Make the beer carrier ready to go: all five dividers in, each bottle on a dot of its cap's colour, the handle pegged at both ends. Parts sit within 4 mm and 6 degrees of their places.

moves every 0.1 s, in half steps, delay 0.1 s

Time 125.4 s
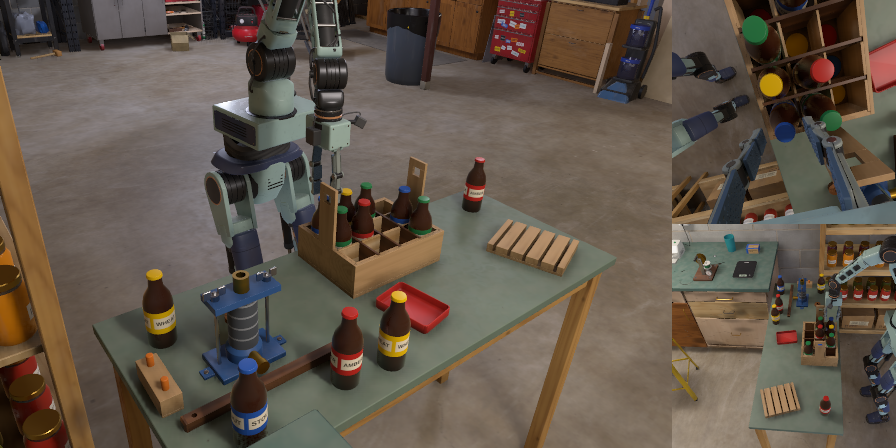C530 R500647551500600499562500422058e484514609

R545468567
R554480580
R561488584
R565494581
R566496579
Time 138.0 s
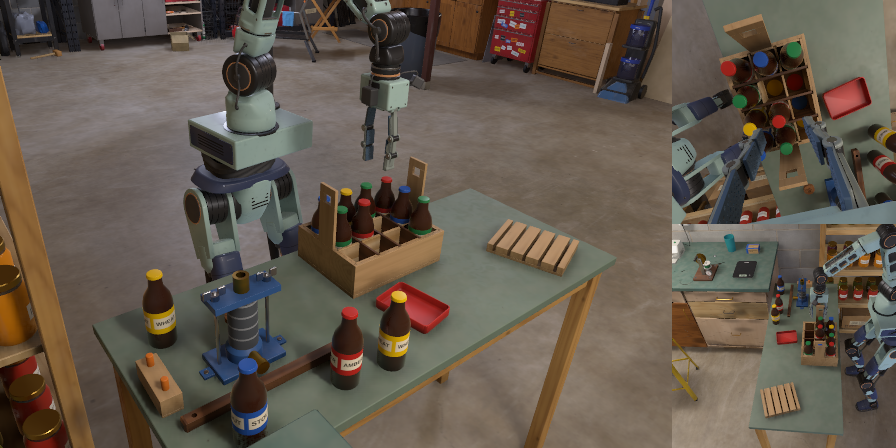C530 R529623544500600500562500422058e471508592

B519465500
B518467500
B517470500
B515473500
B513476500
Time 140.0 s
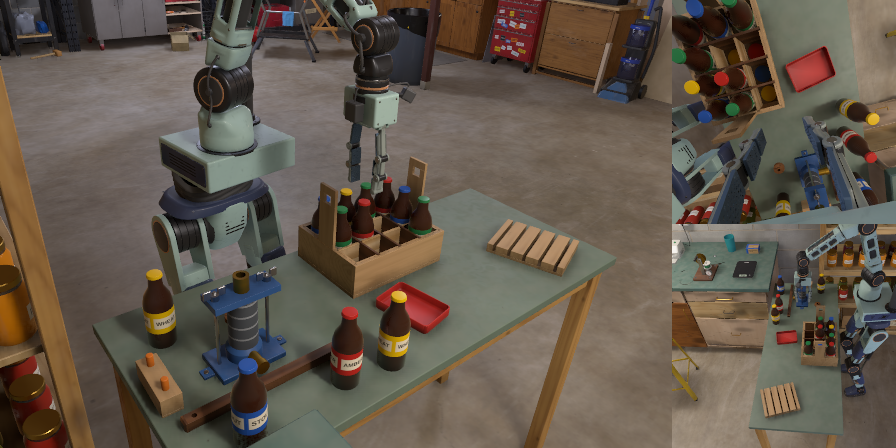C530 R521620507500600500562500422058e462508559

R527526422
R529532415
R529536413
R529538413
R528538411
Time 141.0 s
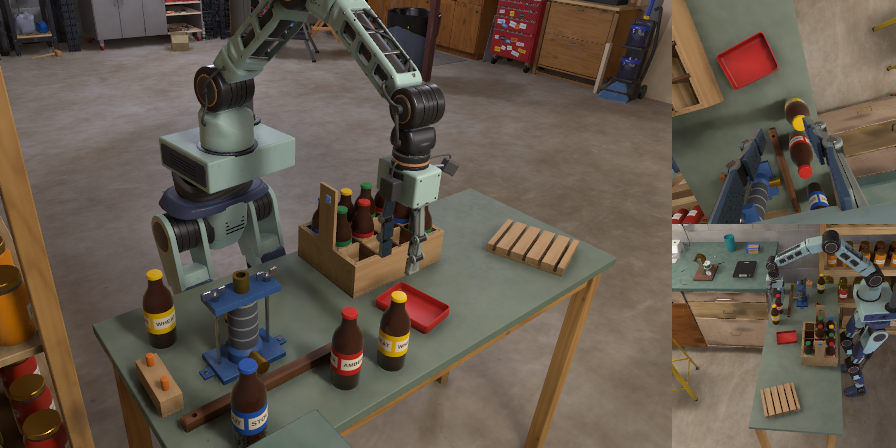C530 R536638463499600501562501422058e488532529

R510530473
R505516488
R501504498
hold
hold
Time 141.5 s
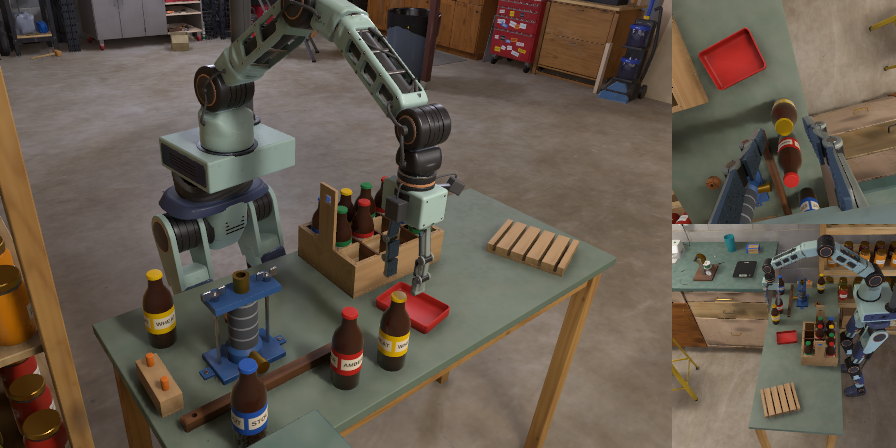C530 R538643458500600500562500422058e491539523

R493510497
R489522496e506506499
R491536496
R500544498
R502540500
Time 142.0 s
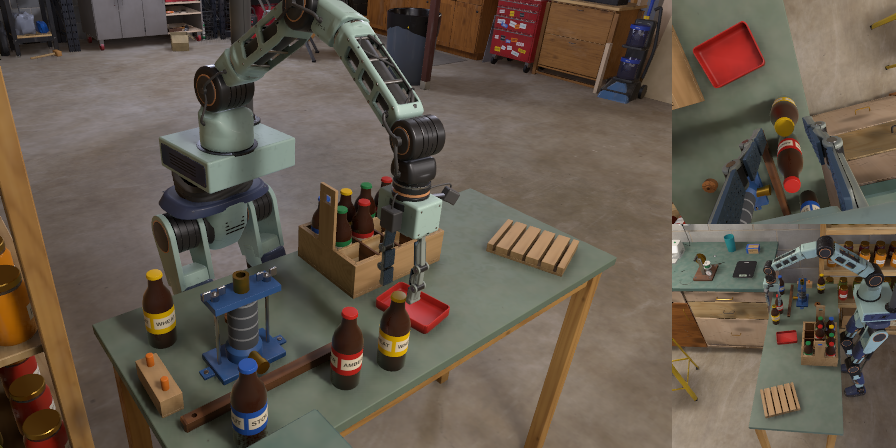C530 R536649457500600500562500422058e492540523

R500530500
R498516500
R500504500
hold
hold
R500500500500502500460
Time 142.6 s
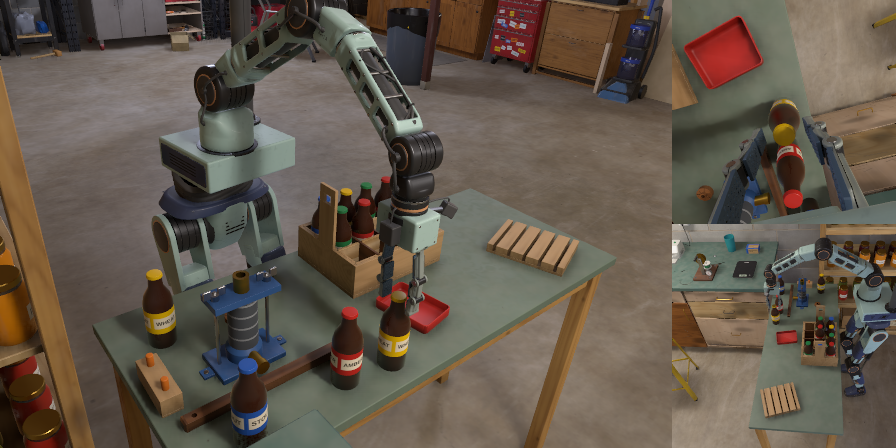C530 R537654457500600500562500422058e493543521

R500500500500502500460
R500500500500500500460
R500500500500500500460
R500500500500500500466
hold
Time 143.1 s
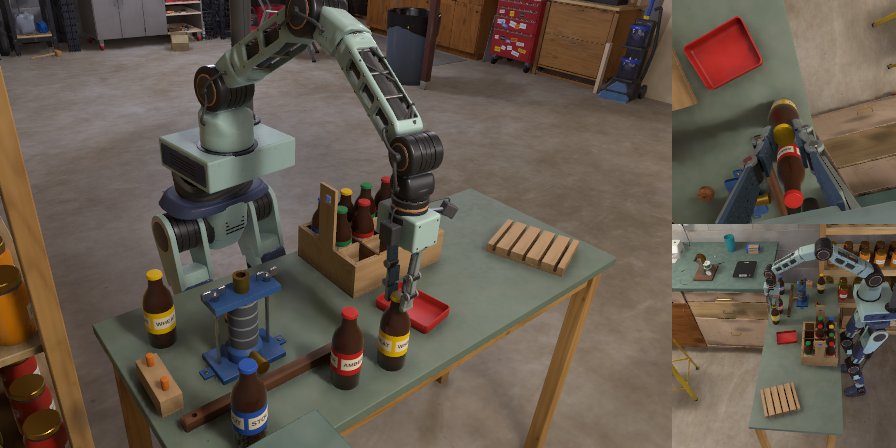C530 R537654457500600500562500421028e493543521

hold
hold
R499488502
R499468502
R498438509
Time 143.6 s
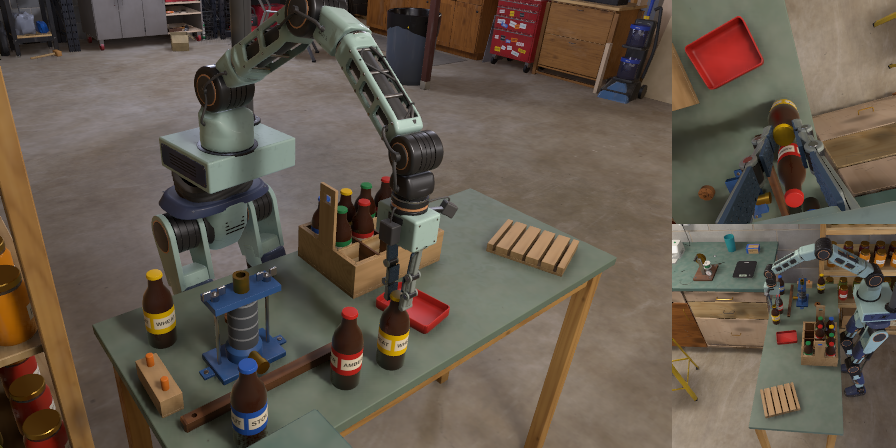C530 R536653457500600500562500421027e493543522

R495414524
R490410545
R484420563
R482434578
R480446587
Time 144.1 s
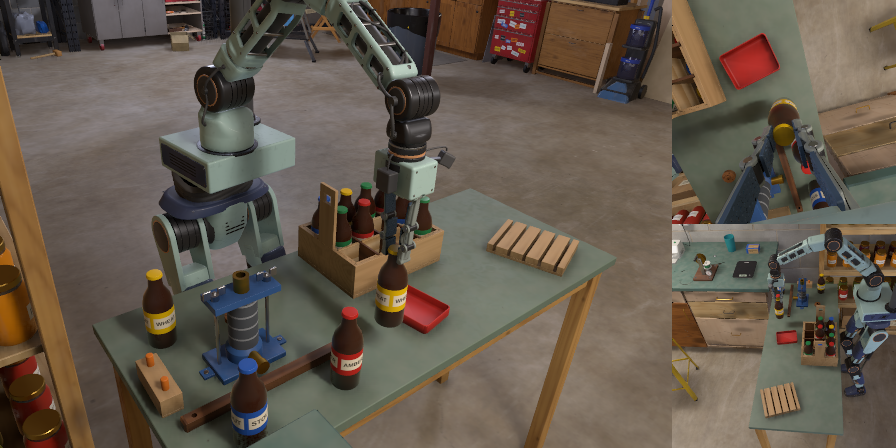C530 R534635466500600499562499421027e486529531

R479456593
R478466598
R476472600e460458565
R477476602
R476480600
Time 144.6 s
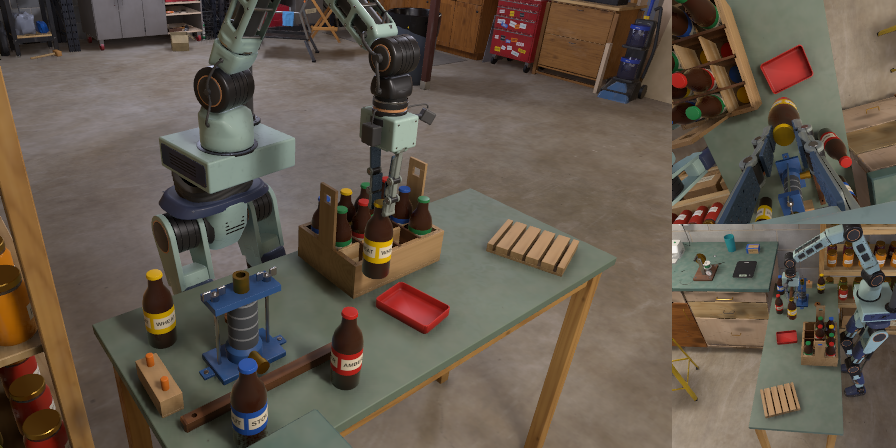C530 R528624494500600499562499421027e475514550

R475486601
R477494594
R481504585
R486518563
R491528533502500501500
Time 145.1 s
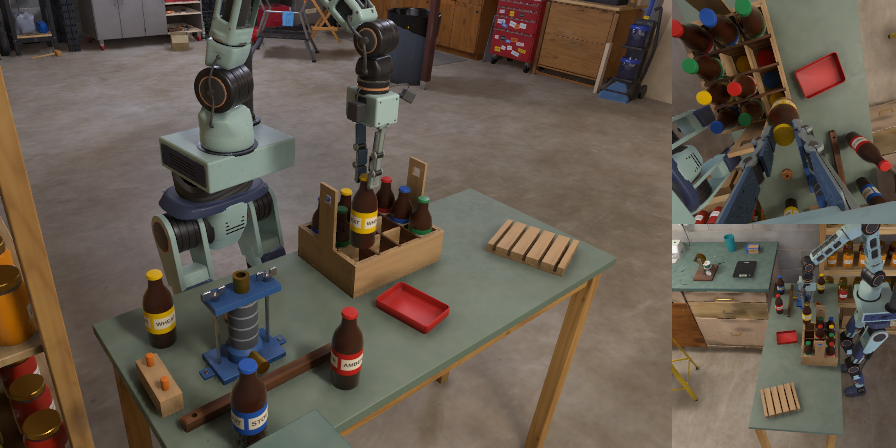C530 R522622518500600499562499421027e461507562

R497526513
R500512502
R500500500
hold
hold
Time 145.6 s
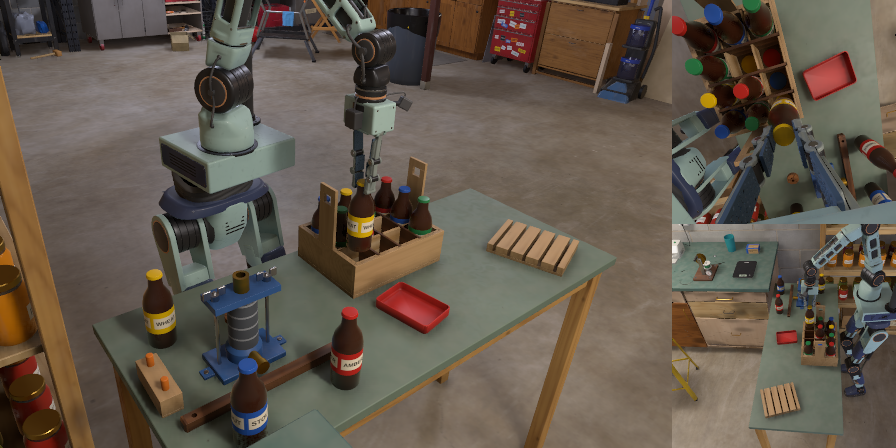C530 R521628522500600500562500421027e461507562

R500512500
R500526500
R499530502
R498530500
R500538500
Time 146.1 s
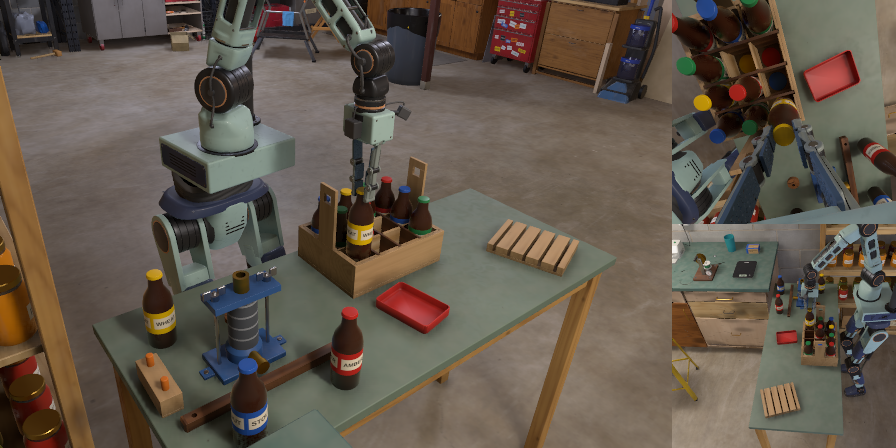C530 R521633522500600500562500421027e464508561

R500550500
R500560500
R498560500
R500548500
R500532500
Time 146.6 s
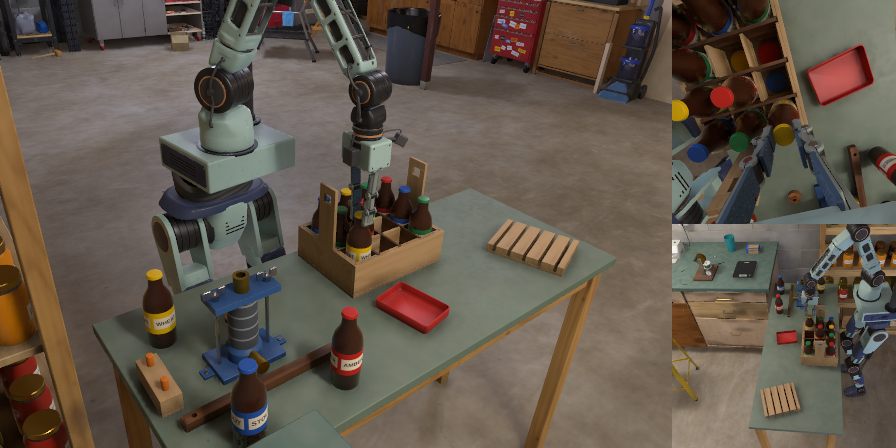C530 R521648522500600500562500421027e473512557

R498514500
R498502500
hold
hold
R498504500500500498530
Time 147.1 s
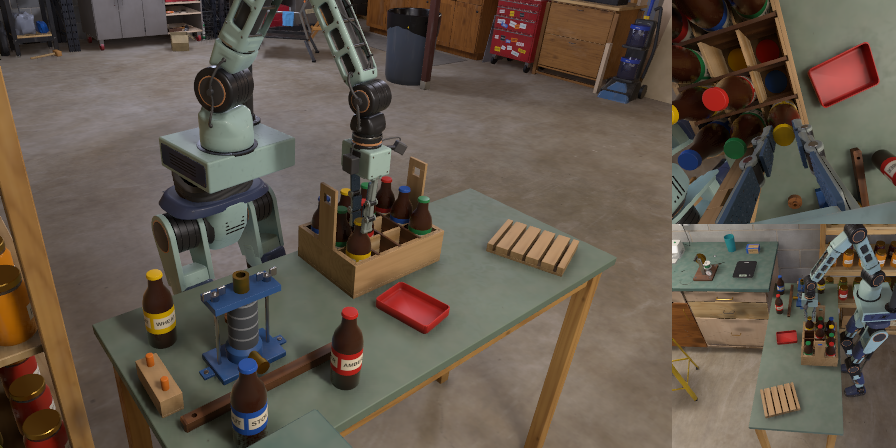C530 R521652522500600500562500421027e477514555

hold
hold
R502500501
hold
hold
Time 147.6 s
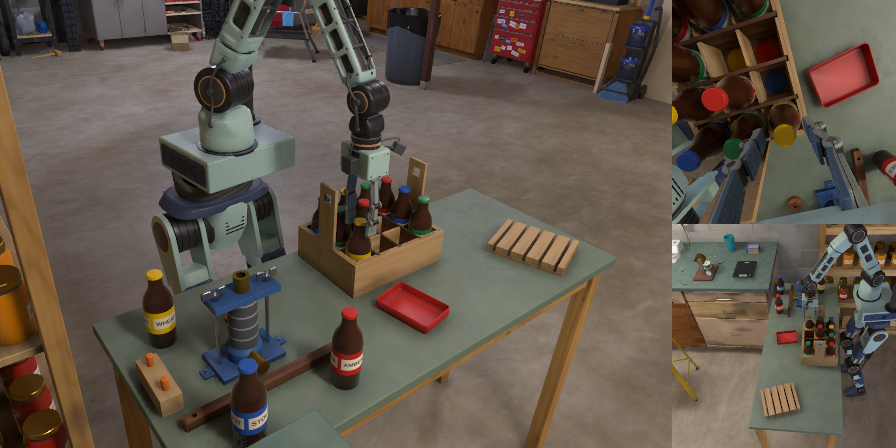C530 R521653522501600500562500421058e476514555

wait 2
R501480498
R507460494
R523454482
R537460465
R541470437
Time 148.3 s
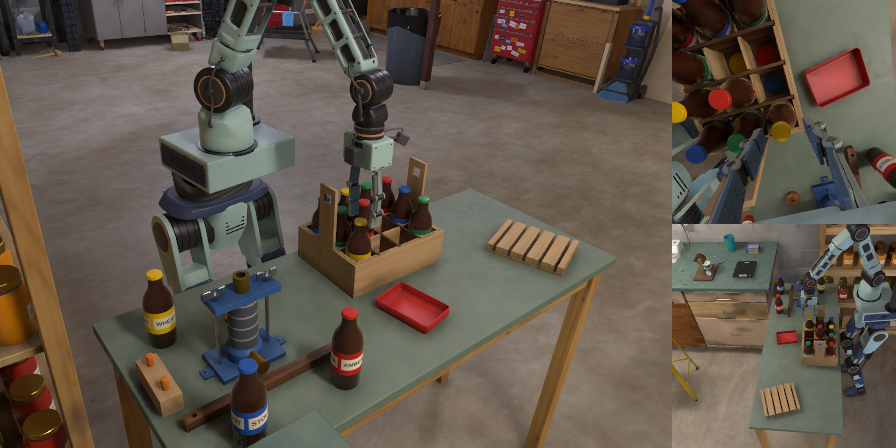C530 R523646521501600500562499421058e474512557

R534480416e532522472
R518488403
R505492400
R492494399
R487498400
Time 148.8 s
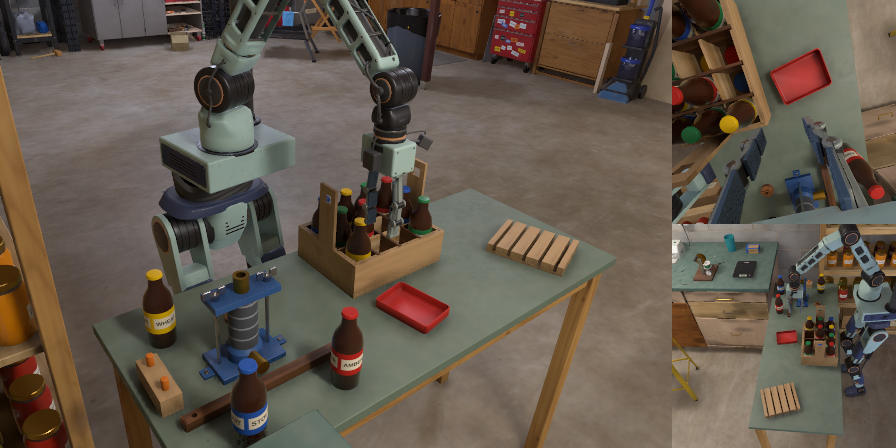C530 R530640498500600500562500421058e480518548

R481500402
R475500401498500500500
R473500402
R471500402
R467502403
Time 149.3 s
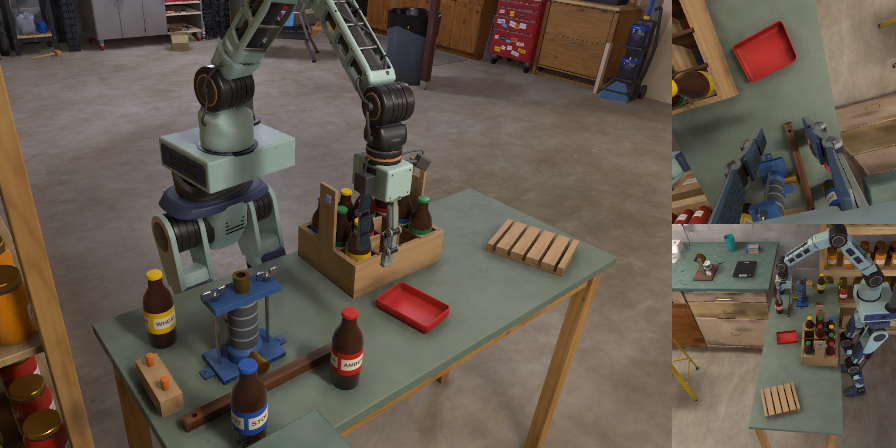C530 R525640471500600500562500421058e482525533

R466502407
R470504417
R473506430
R483514453
R490518474
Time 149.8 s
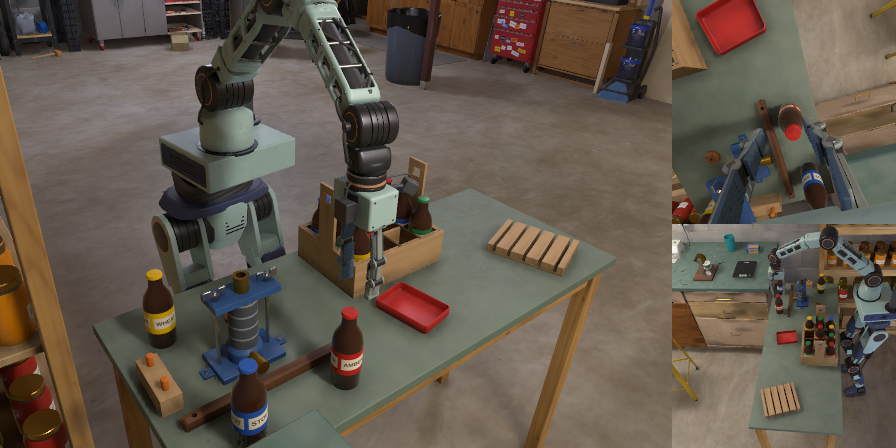C530 R516641447500600501562500421058e481535519

R496514491
hold
hold
hold
R495526497e509510496
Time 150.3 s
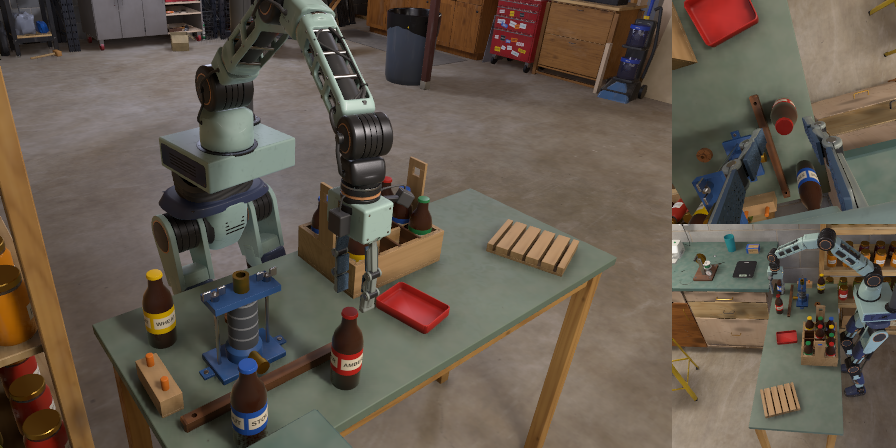C530 R515643444500600500562500421058e480537516

R493550496
R495554497
R498540499
R498524500
hold
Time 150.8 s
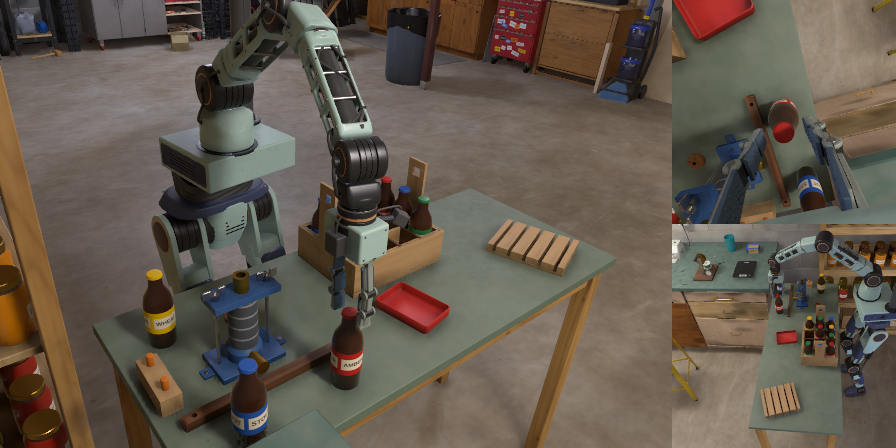C530 R514653443500600500562500422058e482541514

hold
hold
R500500500500500500460
R500500500500500500460
R500500500500500500460
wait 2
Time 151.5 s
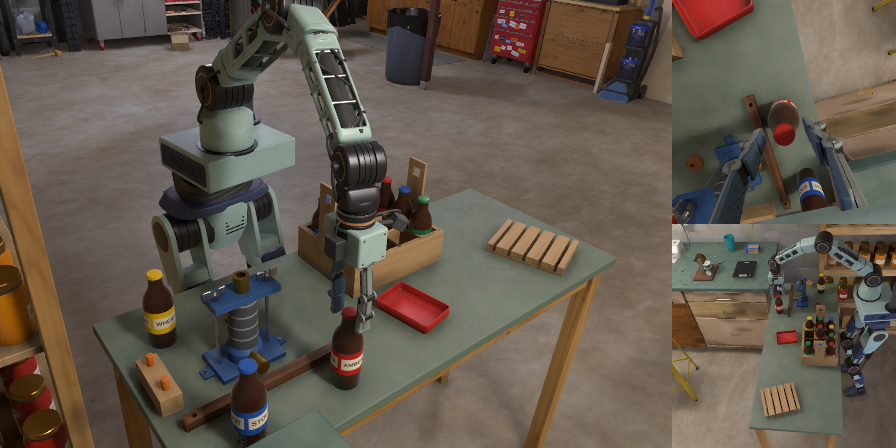C530 R514654443500600500562500421055e483541514

R500500500500500500460
R500500500500500500462
hold
hold
hold
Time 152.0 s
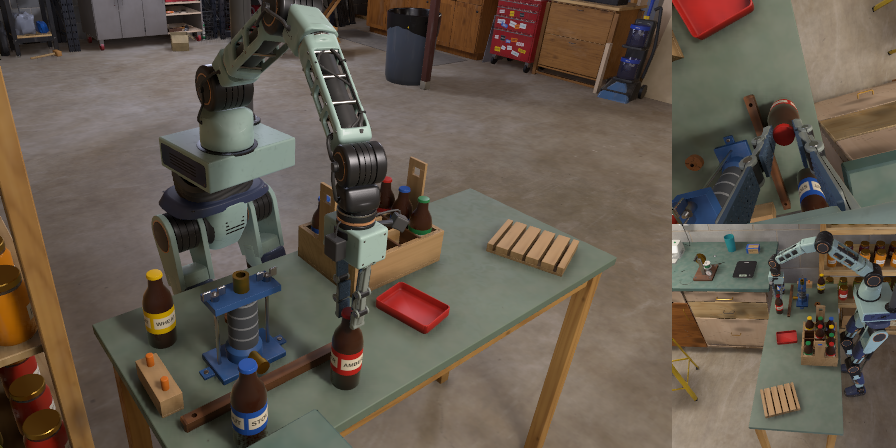C530 R514654443500600500562500421028e483541513

R500486502
R501464504
R505434511
R508410527
R518408549
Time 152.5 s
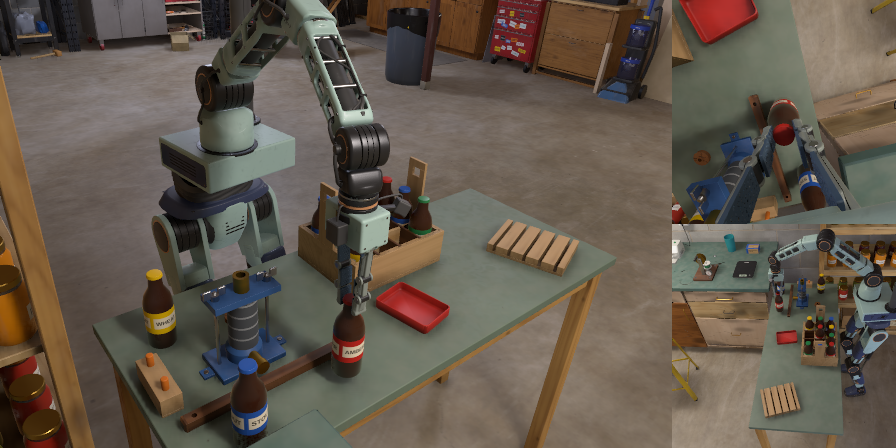C530 R514645445500600500562500421028e481538516

R524420568
R528436584
R530448594
R533460597
R536470600e494466563
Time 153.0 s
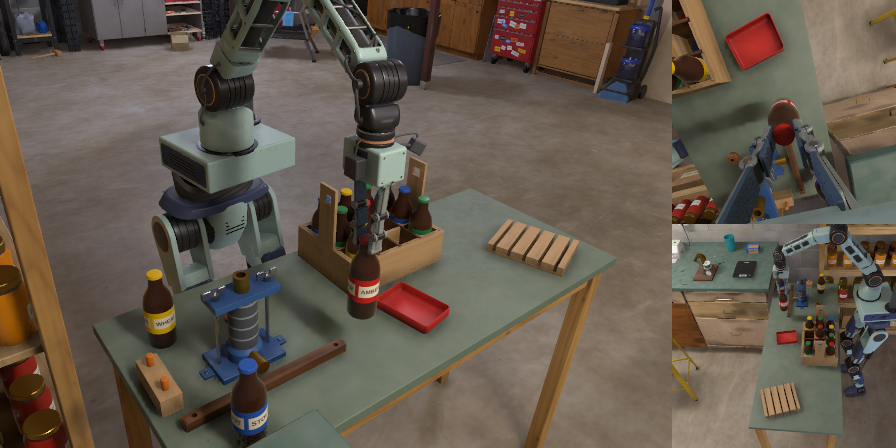C530 R521627466500600499562499421028e478523533

R535474603e494470561
R535476603502498500500
R534476601
R535476603
R534476601
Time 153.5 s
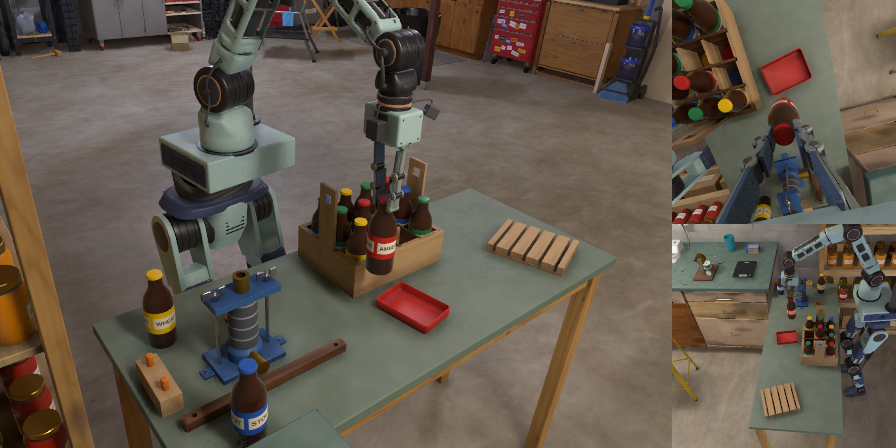C530 R531621494500600499562499422028e474514549

R534476601
R534478601
R535480603
R535488603
R534496601
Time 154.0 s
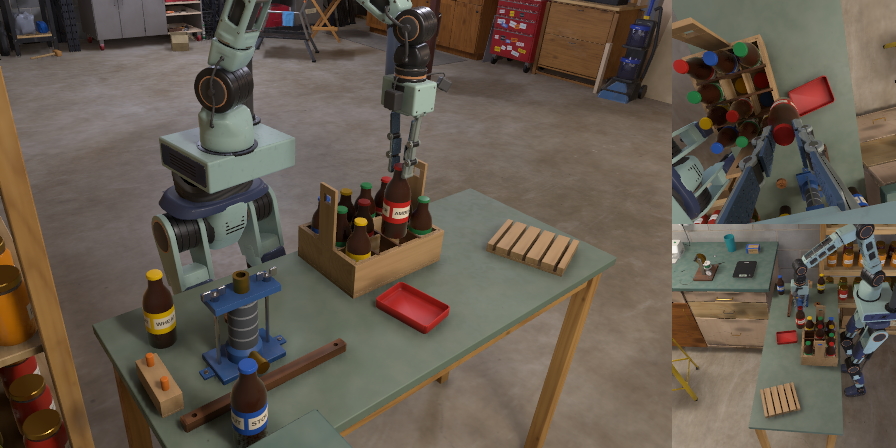C530 R540616522500600499562499422028e470510560

R532510593
R527528578
R517544556502500501500
R508548527
R502538510
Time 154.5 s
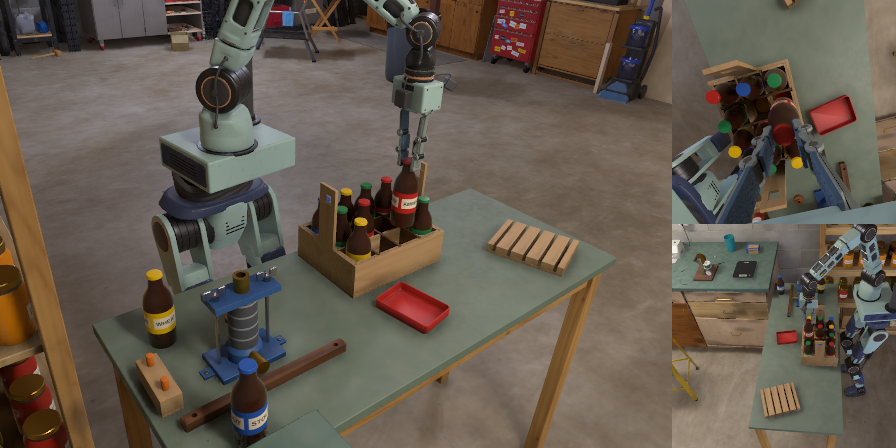C530 R547624543500600500562500422028e473511565

R500516502
hold
hold
hold
R500512498
R499526496500500498500
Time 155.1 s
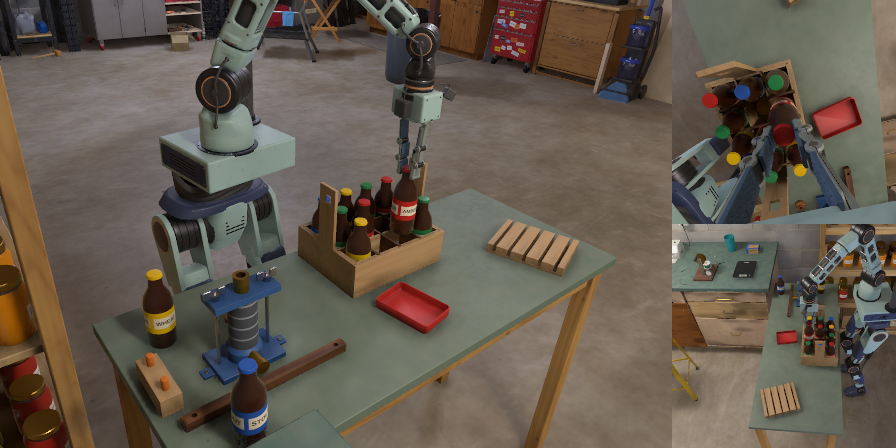C530 R547628543500600500562500422028e476512565

R499530496e515508505
R498528499e517508504
R498538500
R500552500
R500560500
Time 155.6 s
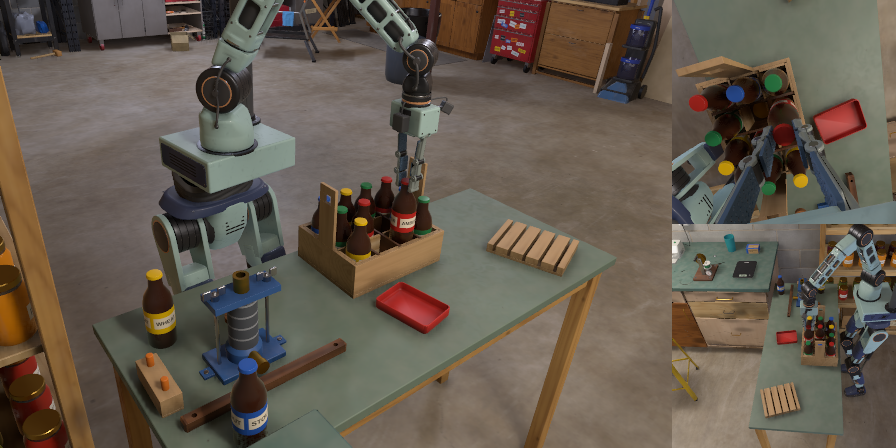C530 R547636543501600500562500422028e480514565

R500560500
R498548500
R498534500
R500514500
R500502500
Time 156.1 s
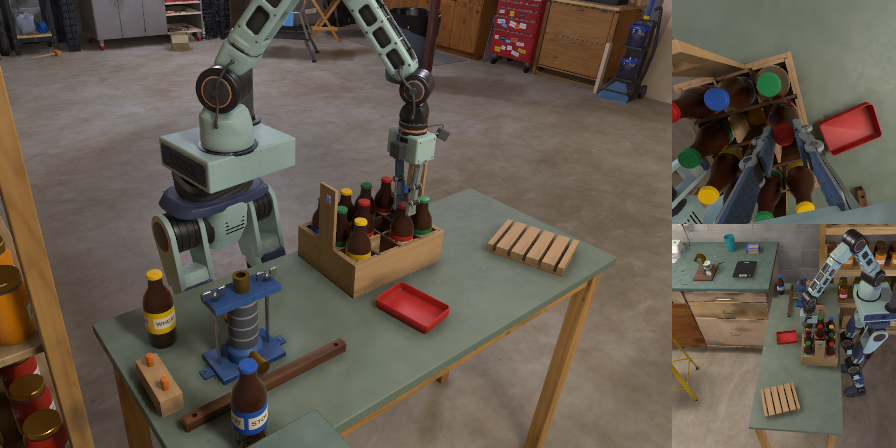C530 R547652543500600500562500422028e488519562

hold
hold
R498504500500500500530
hold
hold
hold
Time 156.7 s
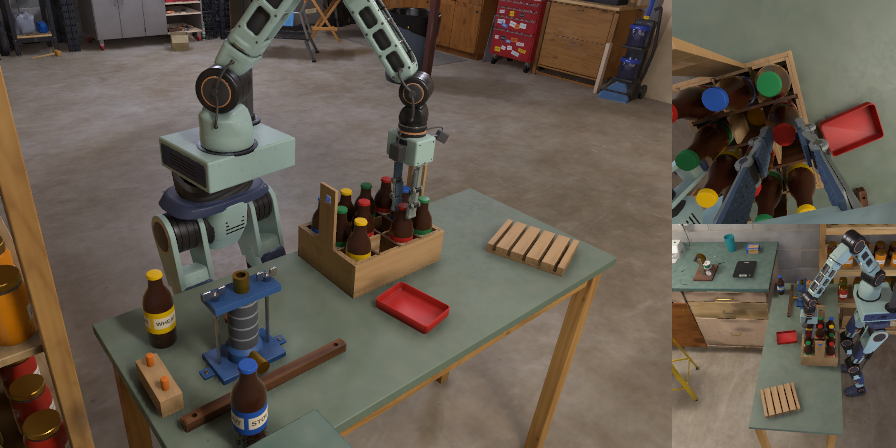C530 R547653543500600500562499422042e489519562

hold
hold
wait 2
R499478496
R495456489
R482450467
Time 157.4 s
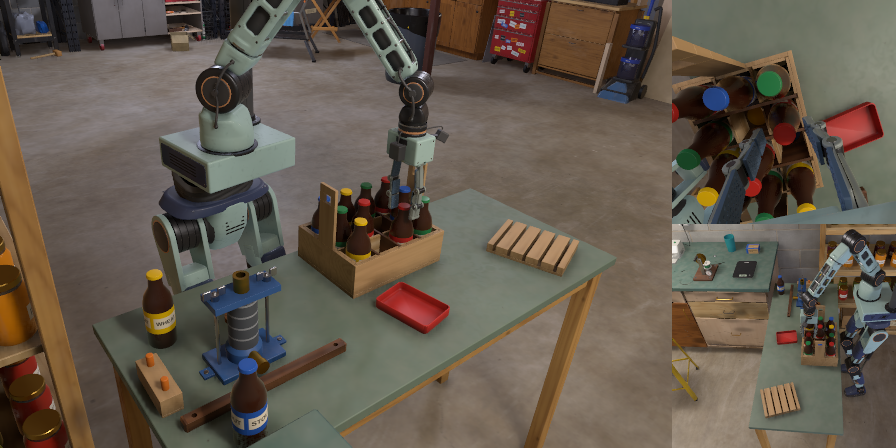C530 R547651543500600500562500422058e488519563

R468458444
R459470421
R452480409
R449490405
R448496403
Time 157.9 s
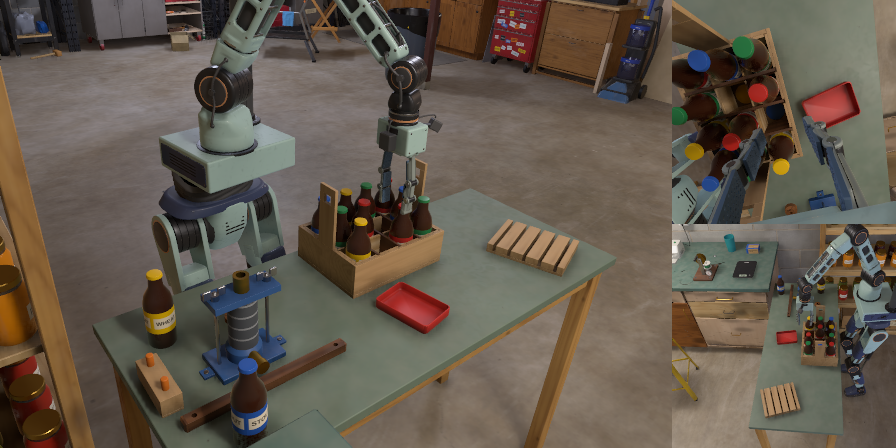C530 R538641526501600500562500422058e478514557

R449498405
R448498403
R446500404e495508468
R447500406
R448500403
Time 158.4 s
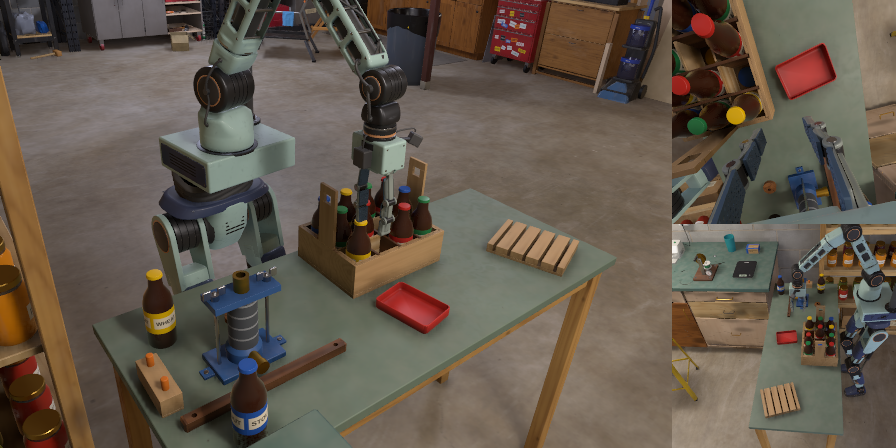C530 R524640500501600501562500422058e475515548

R448500403
R448500403
R449500405
R449500405
R449500405
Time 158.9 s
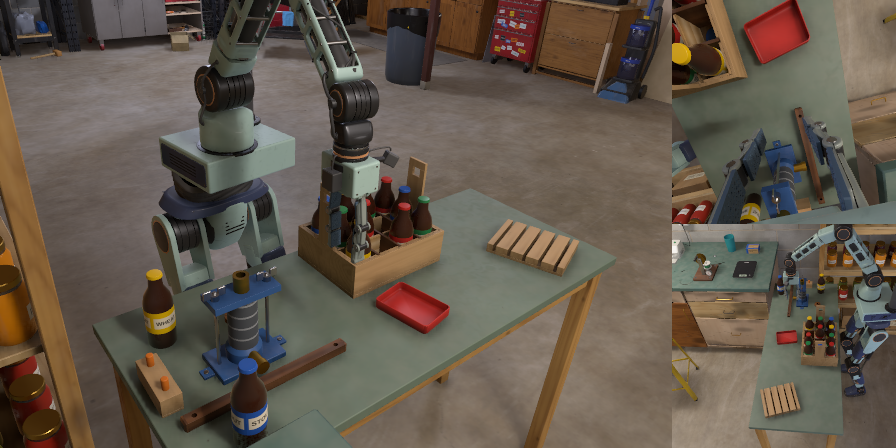C530 R511640476501600501562500422058e473519535

R447500406
R446500404
R448500403e494534450
R448500403
R449500407
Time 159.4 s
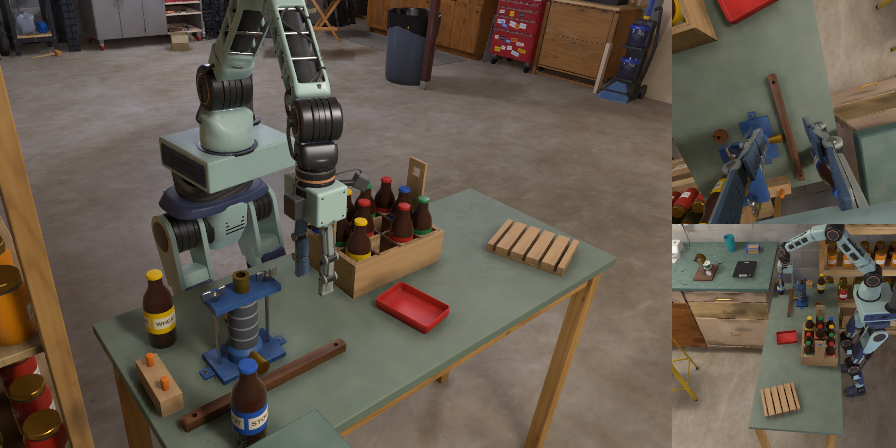C530 R496640447501600501563500422058e470528519

R447500406
R446500404
R449502405
R453504415
R460506425496500501500
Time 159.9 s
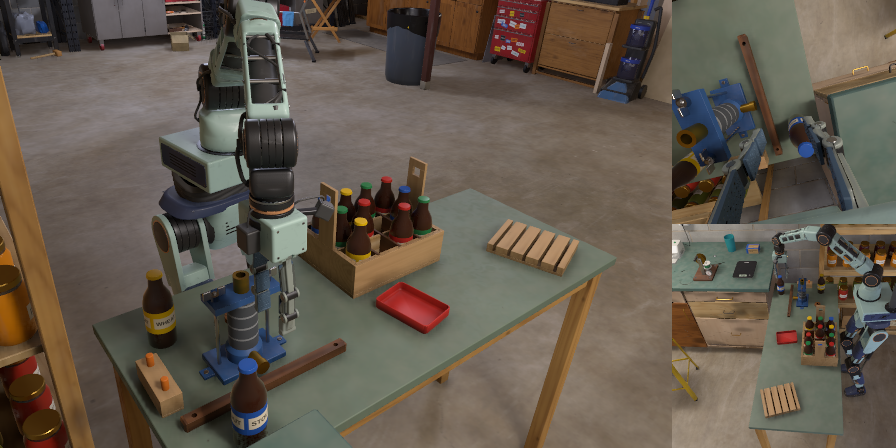C530 R482640421500600501562501422058e465543502

R473514447
R485520471
R495514487
hold
hold
